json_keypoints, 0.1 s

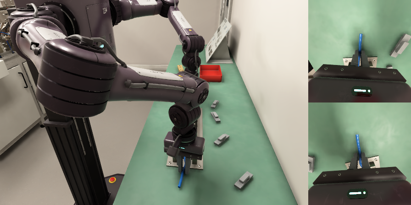R 427 -208 21, 0 0 -100, -98 17 0, 11. L 426 212 21, 0 0 -100, 99 -13 0, 7. Base. Camera 454 -666 524, -20 85 -49, 98 20 -6
{"right": {"points": [426.2, -207.5, 141.4, 441.9, -210.5, 21.4, 411.2, -205.1, 21.3]}, "left": {"points": [426.1, 212.6, 141.0, 439.3, 210.5, 21.0, 412.4, 214.1, 21.0]}, "base": [0.0, 0.0, 0.000]}

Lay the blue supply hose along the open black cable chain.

{"right": {"points": [426.2, -207.5, 141.4, 453.7, -212.5, 21.4, 399.4, -203.0, 21.3]}, "left": {"points": [426.0, 212.5, 140.8, 453.3, 208.7, 20.8, 398.6, 215.9, 20.8]}, "base": [0.1, -0.1, 0.000]}
